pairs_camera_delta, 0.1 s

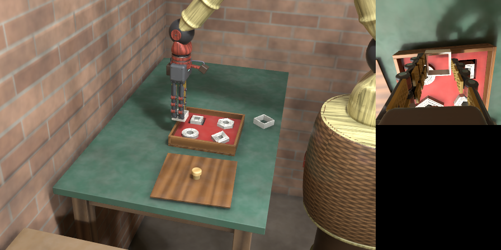R -26 -55 1523, -2 87 49, 29 -47 84, 46. Base. Camera 1601, 2 -87 -50

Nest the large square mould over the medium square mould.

position x=+36 y=-10 z=+29 rotation rx=+0.0 ry=-1.5 rz=-0.9 grip=-8 | base forward=+0 left=+0 turn_left=+0.0
